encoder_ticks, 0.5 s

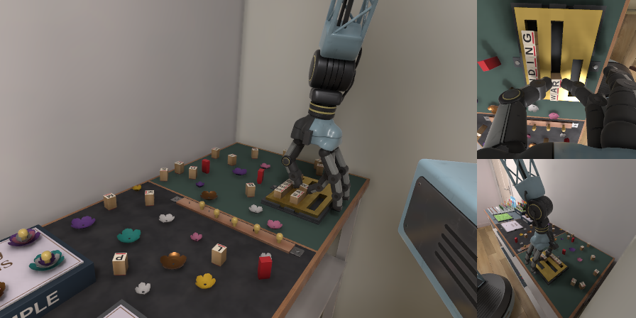R joints -32 45 -11 112 26 24 119, 622 250 54, 1 5 -100, -48 -87 -5, 13, tips 0 -19 175, 30 94 176, 0 17 177, -30 95 176. Torso joints 587. Base. Camera -102 374 394, 93 6 -37, 9 -99 6
1686,2559,1922,3320,2342,2320,3405,13,0,-19,175,30,94,176,0,17,177,-30,95,176,587,0,0,2048

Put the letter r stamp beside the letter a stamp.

1603,2592,1848,3272,2297,2405,3488,0,0,1,166,30,95,176,0,-14,162,-30,95,176,587,0,0,2048
